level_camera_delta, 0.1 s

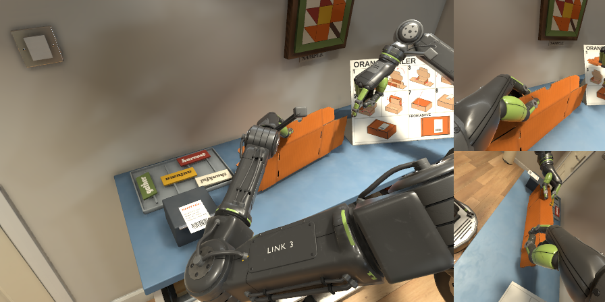R 420 430 814, 7 100 0, -94 7 -33, 0, tips 33 78 94, 29 110 121, 6 40 64, -10 37 59, -22 37 55. L 154 454 712, 58 70 42, 31 29 -90, 0, tips 30 -51 119, 24 -59 127, 4 -48 122, -12 -45 120, -28 -50 109. Base. Camera 620, -2 58 82, 100 4 0

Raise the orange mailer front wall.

R500500500t500500500i500500500m500500499r500500500l500500500 L524499459522501511501t491479488i495525489m500502499r500500500l500500500
